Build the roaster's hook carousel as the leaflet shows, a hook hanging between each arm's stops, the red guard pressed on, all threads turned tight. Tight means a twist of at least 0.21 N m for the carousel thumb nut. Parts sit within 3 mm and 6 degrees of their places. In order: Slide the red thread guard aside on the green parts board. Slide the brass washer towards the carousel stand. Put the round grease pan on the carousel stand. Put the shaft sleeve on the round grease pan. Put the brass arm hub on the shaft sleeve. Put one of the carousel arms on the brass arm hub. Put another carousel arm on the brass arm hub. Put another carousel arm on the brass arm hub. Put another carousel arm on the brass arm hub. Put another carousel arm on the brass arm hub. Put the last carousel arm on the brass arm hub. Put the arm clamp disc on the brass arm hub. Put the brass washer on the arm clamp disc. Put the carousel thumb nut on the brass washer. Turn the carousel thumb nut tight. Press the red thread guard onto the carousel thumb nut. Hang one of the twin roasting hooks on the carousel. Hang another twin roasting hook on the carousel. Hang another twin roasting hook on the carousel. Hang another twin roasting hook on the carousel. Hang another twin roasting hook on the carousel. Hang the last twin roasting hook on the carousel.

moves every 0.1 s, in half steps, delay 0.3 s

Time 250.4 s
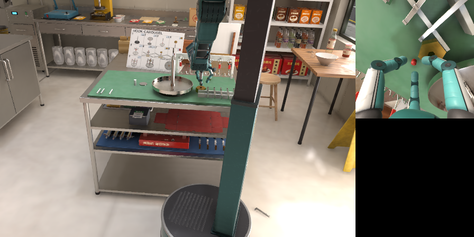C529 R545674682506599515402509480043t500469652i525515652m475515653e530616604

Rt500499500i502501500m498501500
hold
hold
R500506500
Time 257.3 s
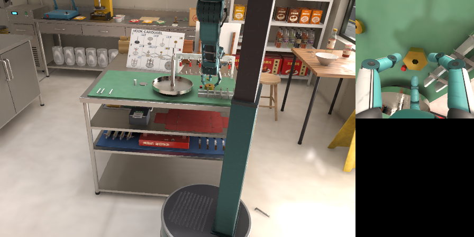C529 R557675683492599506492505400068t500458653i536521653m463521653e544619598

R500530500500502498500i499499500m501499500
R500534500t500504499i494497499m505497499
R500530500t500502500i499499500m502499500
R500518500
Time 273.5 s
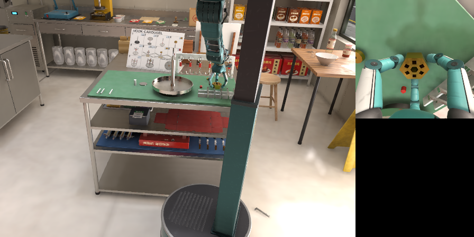C529 R570682691500600500496500400059t500463652i533519652m467519652e551606613

Rt500506498i495497498m507496498
Rt500518495i482490493m520488493
Rt500526490i472484485m531482485
Rt500528489i469482483m533481483
hold
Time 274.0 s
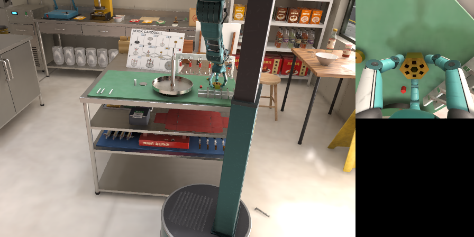C529 R570682691500600500496500400054t500464653i529517653m468519653e551606613

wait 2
Rm532482483
hold
R498492500
R498486500
R500480502
R502476500
R502474500
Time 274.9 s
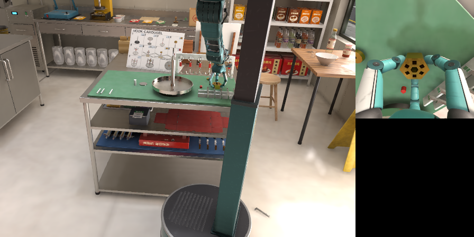C529 R570682691500600500496500400049t500467652i528516652m470517652e551606613

R500478500
R500486500
hold
hold
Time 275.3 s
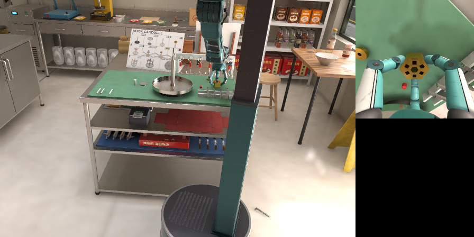C529 R570679691500600500496500400049t500467652i528516652m470517652e550607612

R500494498
R500486498e500492498
R500472498e500476500
R500456500m533483483e500462500
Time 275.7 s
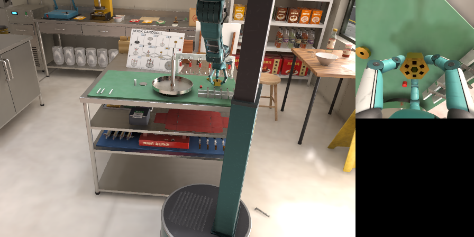C529 R570677691500600500496500400049t500467652i528516652m470517652e550607612

R500446500m533483483e500458500
R500446500m533483483e500460498
R500454500m533483483e500462500
R500458498m533483483e500462500
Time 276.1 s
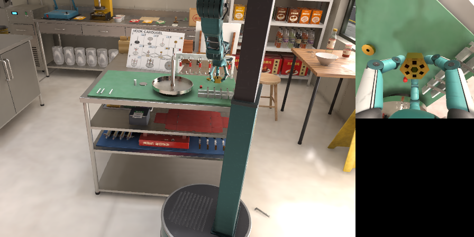C529 R570670691500600500496500400049t500467652i528516652m470517652e550603611

R500456498m533483483e500460500
R500456500m533483483e500458500
R500462500m533483483e500458502
R500476500i470483484m533483483e500466502
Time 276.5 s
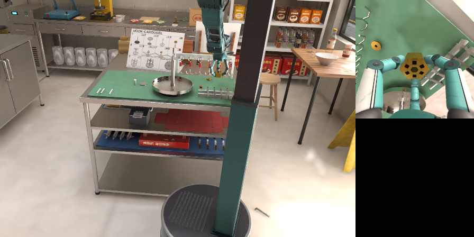C529 R570661691500600500496500400049t500467652i528516652m470517652e550595611

Rm533483483e500484502
Rm533483483
Rm533483483
R500496498m533483483
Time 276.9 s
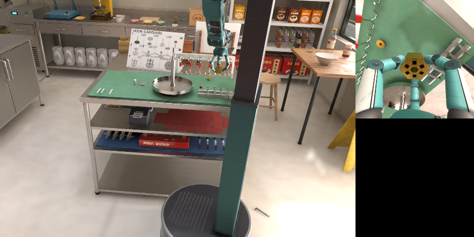C529 R570655691500600500496500400049t500467652i528516652m470517652e550586612

Rm533483483
R483486496498492502500m533483483
R461470494493482505500m533484483
R435452491489472507500m533484483
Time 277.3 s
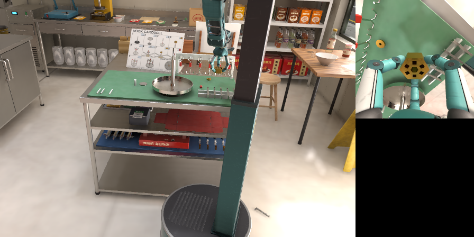C529 R570655691500600500496500400049t500467652i528516652m470517652e550586612

R412436488485460510500t500527488m533484483
R399430481485450512500m533484483
R395424480489446511500i469483484m533484483
R395424476493444511500i469483484m533484483
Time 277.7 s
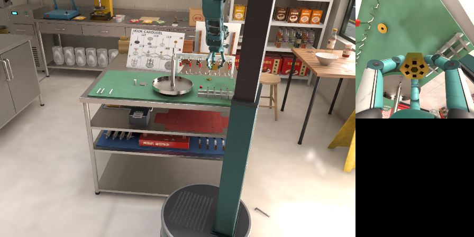C529 R560648690496600493512494401049t500467652i528516652m470517652e548586612

R396422474497442510500i469483484m533484483
R398422471499438508500i469483484m534484483
R398422469503436508500i469484484m534484483
R398424467507434507500i469484484m534484483
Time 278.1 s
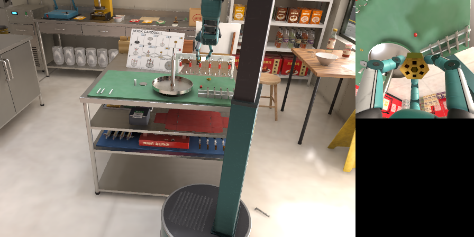C529 R537633685494599485551490415049t500467652i528516652m470517652e542585614

R397424465511430507500i469484484m534484483
R401432465515430506500i469484484m534484483
R407446462517432504500i469484484m534484483
R430468468514444502500i469484484m534484483
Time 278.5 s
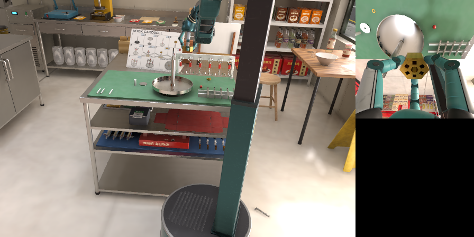C529 R515617679497599487586496449049t500467652i528516652m470517652e534584616

R460490480510462501500i469484484m534484483
R485514492506480499500i469484484m534484482
R498530496i469484484m534485482
R500540498i469484484m534485482
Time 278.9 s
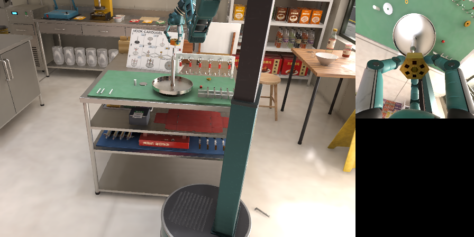C529 R499608673499600497599501488049t500467652i528516652m470517652e525583616

R500540500i469484484m534485483
R500540498i469484484m534485483
R500538498i469484484m534485483
R502526498i469484484m534485483
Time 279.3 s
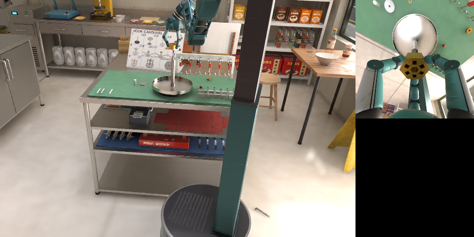C529 R497615672499600499600501497049t500467652i528516652m470517652e524586613

R502508500i469484484m534485483
Ri469484484m534485483
Ri469484484m534485483
Ri469484484m534485483
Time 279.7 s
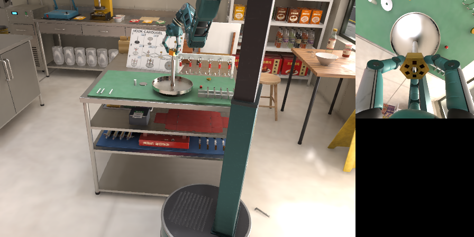C529 R497623672499600499600501497049t500467652i528516652m470517652e525588611

R498498500i469484484m534485483
R494502503502500500500i469484484m534485483
R494506503i469484484m534485482
R498510500i469484484m534485482
R502514500500498498500i469484484m534485483
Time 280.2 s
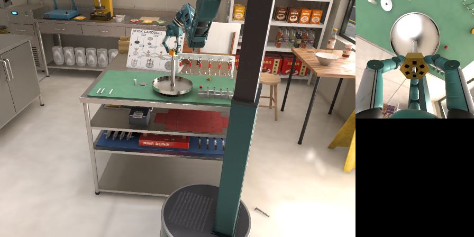C529 R497623672499600499600501497049t500467652i528516652m470517652e525588611

R502516500i469484484m534485483
R500520500500498500500i469484484m534486483
R500524500500496502500i469484484m534486483
R500518500i469484484m534486483
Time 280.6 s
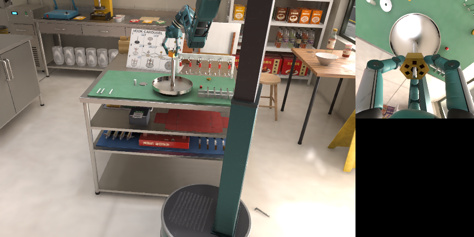C529 R496625673500600500600500497049t500467652i528516652m470517652e524589610

R500506500500498500500i469484484m534486483
Ri469484484m534486483
Ri469484484m534486483
Rt500526489i470485485m532485484
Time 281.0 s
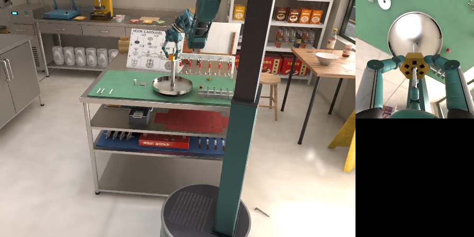C529 R496631673499600500600501499049t500467652i528516652m470517652e524589609

R500500500t500513496i485492495m517493495
Rt500499500i500500501m501500500
Ri501500500m499500500
Rt500499500i501501500m499501500
Rt500499499i501501499
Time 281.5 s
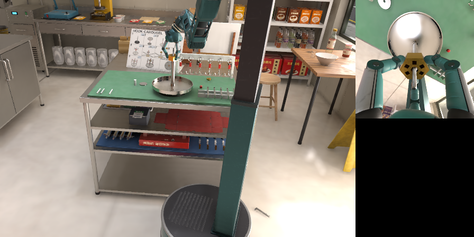C529 R496631673500600500600500500050t500467652i528516652m470518652e524589609

Rt500497500i502501500m498501500
Rt500493500i507504500m494503500
hold
Rm497502500
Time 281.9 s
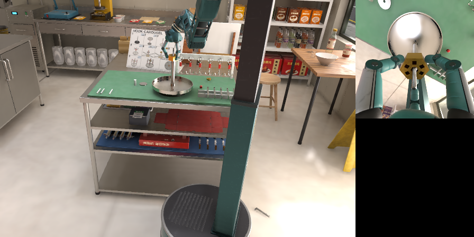C529 R496631673500600500600500500055t500465652i530517652m468519653e524589609

hold
R502486500502498500500m501500500
R504464504506494501500
R522456520516488500500t500506500i495497500m506497500
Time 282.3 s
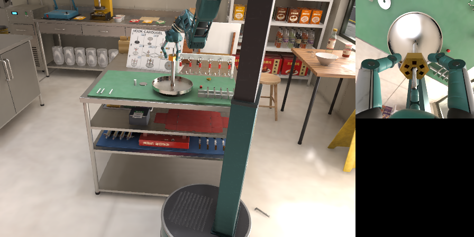C529 R496631673500600500600500500068t500458652i536521652m463521653e524589609

R549462543532480498500t500512500i490494500m510494500
R577484554541472491500t500512500i490494500m511494500
R595508554544464479500t500512500i490494500m511494500
R603534537538452465500t500512500i490494500m511494500
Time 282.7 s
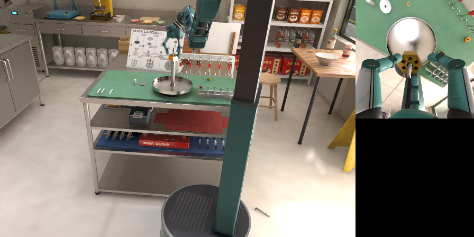C529 R500624676499600509600500507062t500461652i534520652m466520653e525589610

R602556515531438456500t500501500i498499500m503499499
R598568495523426451500t500508497i489494496m511493495
R594570481514420450500t500503500i498499500m503498500
R591570471506418451500i497498501m502499501
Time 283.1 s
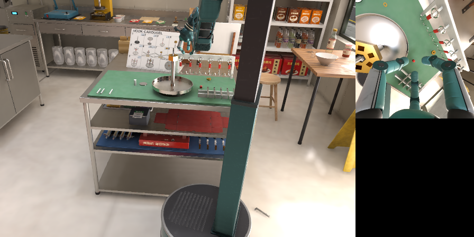C529 R521628686509591540591476535031t500477652i522513652m479512653e532591608

R589566466499416454500t500502499i496498499m503498499
R586562462493414457500t500513494i482490491m517490491
R586560458487414459500t500502500i497498499m503498499
R583556454480414462500t500505498i494497497m506497497
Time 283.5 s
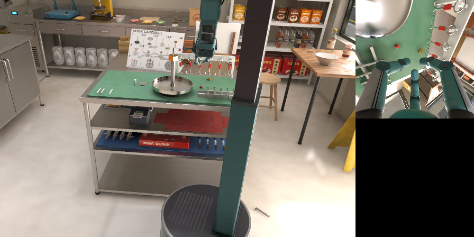C529 R541643682511583555543446573023t500480652i518510652m483510652e536597600

R581548453476412465500t500492504i509505505m490506505
R577542451472412467500
R571538452468412469500
R565534454467412472500
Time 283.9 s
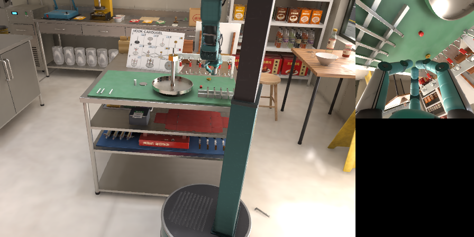C529 R560655673500587549474453584005t500487649i509505648m492505648e541599595

R560530457465412474500
R548526464465416478500
R535520476468422482500
R521522488476442487500
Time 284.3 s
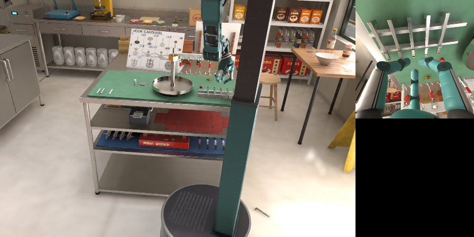C529 R573663663494596528423478560022t500480653i516509652m483510652e544599594

R507530495487466491500
R500526498496484496500
R500512500
R500502500
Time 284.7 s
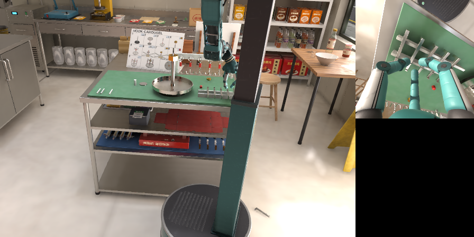C529 R582669656499600501400499510023t500480653i516509652m483510652e545598595

hold
hold
hold
hold
hold
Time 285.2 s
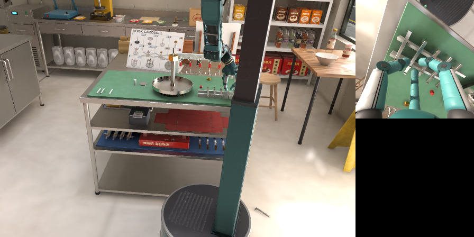C529 R582672655500600500400500505023t500480653i516509652m483510652e545598595

R500502500
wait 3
R500510500
R498522498500502498500t500501500
R500524498m501499500
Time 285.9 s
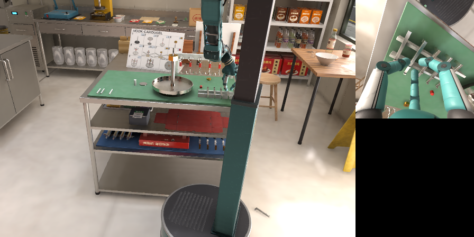C529 R582672655500600500400500506023t500480653i516510652m483510652e545598595

R500522500t500503500i498499500m502499500
R500518500t500503499i496498499m503498499
R500512500t500508496i490494495m510495495
Rt500501500i500500501m500500501
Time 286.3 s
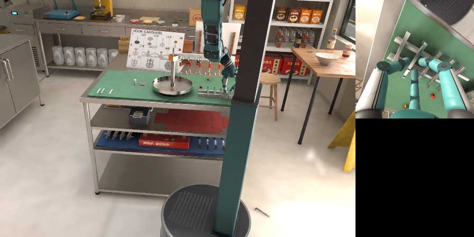C529 R581676655501600500400501506022t500481653i516510652m483510652e545598596

Rt500498501
Rt500499500i500500501m499501501
Rt500504498i494497497m504498498
Rt500507498i492495496m506496497
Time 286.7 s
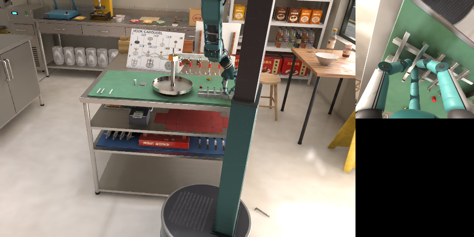C529 R581679655501600500400501506011t500485651i512507651m488507650e546597598

Rt500506498i493496496
Rt500508496i492495495m507496496
R500498500t500510495i491494494m508495495
R500484500t500511495i490494494m510494494
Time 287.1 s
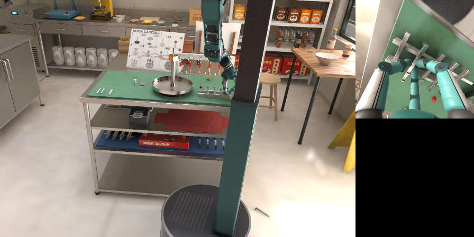C529 R581679655501600500400501506011t500484651i511506651m489507651e546597598

R500468500
R500460500t500512494
R500462500t500513493i490494493m509495494
R500476498t500515493i488493492m511494493
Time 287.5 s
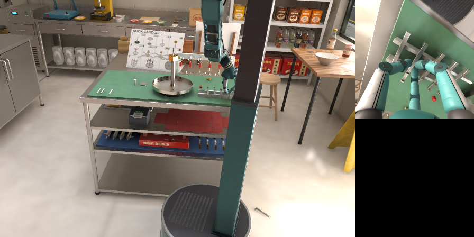C529 R582677655501600500400501507005t500485652i507504649m492504649e546597597

Rt500516492i486492491m513493492
hold
hold
R477486513498490500500
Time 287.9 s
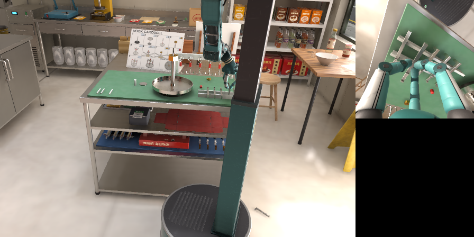C529 R581670655501600500400501506004t500485652i507504649m493504648e545599594

R450470524494478503500
R425454533492466503500
R410442538492458501500
R400438540494452501500
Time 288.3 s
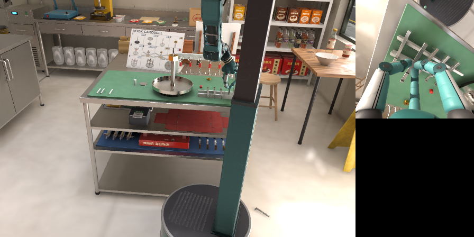C529 R580669656500600499400501504003t500485652i506504649m494504648e544599595

R398436540498452500500
R399434536500452500500
R401432535502450500500
R401434533504450498500
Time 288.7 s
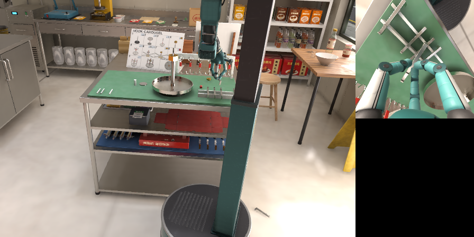C529 R561657664501600494404499474003t500485652i506504649m494504648e537598597

R399432532506450497500
R399432530510450497500
R400432527512448497500
R400430525513448494500
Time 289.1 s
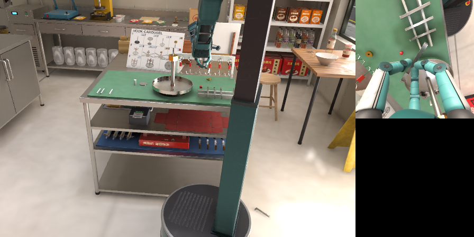C529 R539643672505600496420501440003t500485652i506504649m494504648e529597599

R400430521515450494500
R395436512517450494500
R392442502515448494500
R388458489514452496500
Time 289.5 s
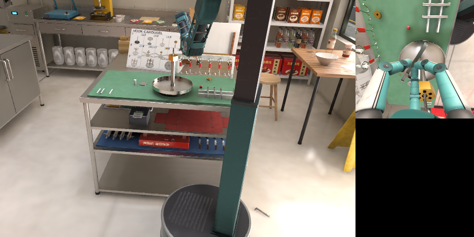C529 R517627679508599507449510415003t500485652i506504649m494504648e521595600

R388478474508456499500
R407504460500468502500
R432522453494482505500
R466532466493494505500
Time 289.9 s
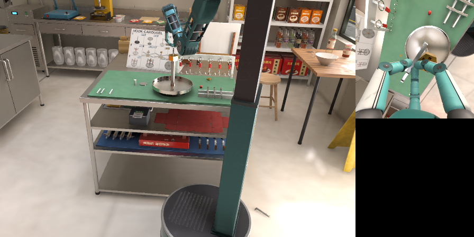C529 R497616680508598520481521404003t500485652i506503649m494504648e512595598

R490530483494502503500
R500518496
R502506500
hold
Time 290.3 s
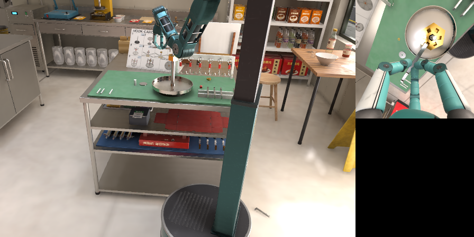C529 R478619671502598521500521402003t500485652i506504649m494504648e509596593

hold
R502502498
R502506498502500500500
R502510498
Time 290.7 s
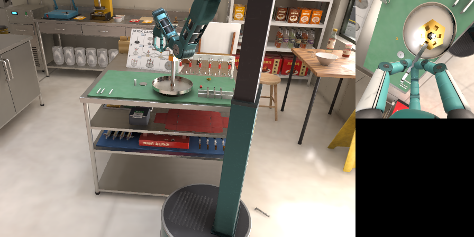C529 R478621671502598519499519402003t500485652i506504649m494504648e509597592

R502512498
R502514500
R502516502
R502518500
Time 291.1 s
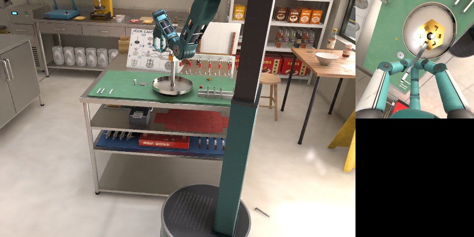C529 R478622671502598520499520402003t500485652i506503649m494504648e510597591

R502520500
R502514500
hold
hold
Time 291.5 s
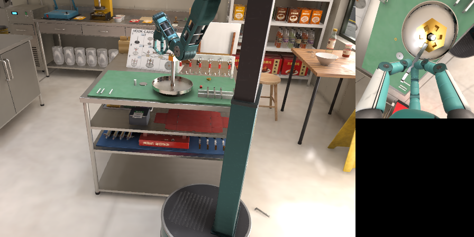C529 R479626671502598520499520402003t500485652i506503649m494504648e511598590

hold
Rt500514493i489494493m510494493
Rt500506496i499499498m501499498
Rt500497500i509505503m491505503
Rt500494500i513508504m488507504
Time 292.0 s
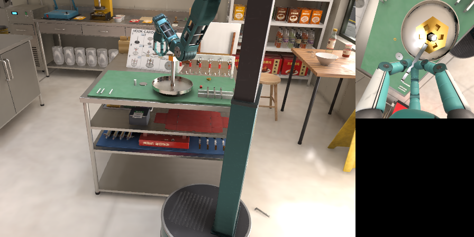C529 R479628671502598520499520402003t500485652i506503649m494504648e511598590

Rt500493501i514508505m487508505
Rt500496501i508505502m492504502
Ri502501500m497501500
hold
R500486500
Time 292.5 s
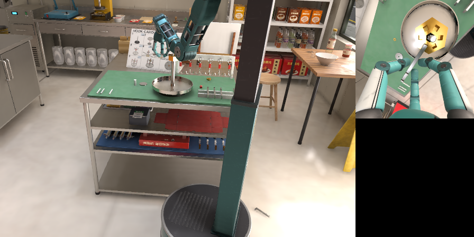C529 R479628671502598520499520402024t500479652i517510652m483510652e511599590

R504460500502504504500
R528440497503518506500t500502499
R566434493503534506500t500506498i494496498m506497498
R597452487501546506500t500502500i498499500m501499500
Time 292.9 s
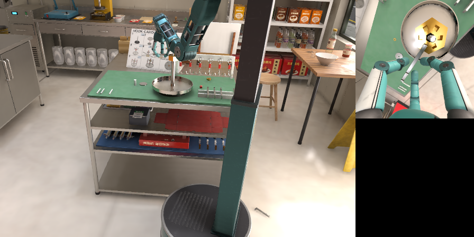C529 R479628671502598520499520402029t500477653i520511652m480511652e511598590

R616484479493556505500t500503499i496498499m503498499
R622518478484560502500t500508496i490494495m510494495
R619548484480558500500t500501500i499500500m500500501
R613570489480556500500t500503499i496498498m504498498
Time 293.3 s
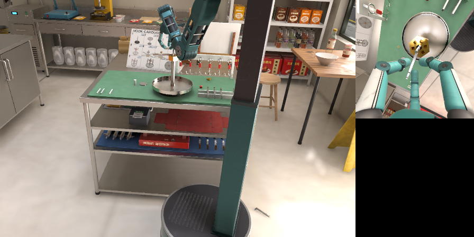C529 R492614669502598522476522405021t500481652i516509651m483510651e513598592

R610580490482556500500t500495503i506504503m495503503
R608580490486556500500t500496502
R605578488490554499500
R605578486494552499500
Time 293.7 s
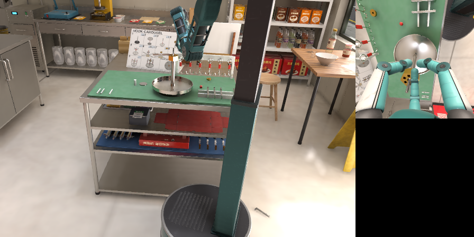C529 R517623665506600507438510422013t500484651i512507650m487508650e521600592

R605580484496550498500
R605580484500548500500
R605580482502548500500
R596580481506546499500
